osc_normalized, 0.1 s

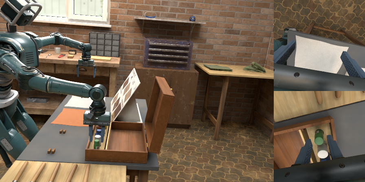R 521 -560 887, 0 -1 -100, -99 11 0, 36. L 427 335 955, 1 0 -100, 99 -11 1, 110. Base. Camera 521 -1559 1404, 15 95 -28, 99 -14 7

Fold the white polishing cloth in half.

[-0.014, 0.091, 0.055, 0.000, 0.000, -0.109, 0.34, 0.000, 0.000, 0.000, 0.000, 0.000, 0.000, -1.00, 0.000, 0.000, 0.000]
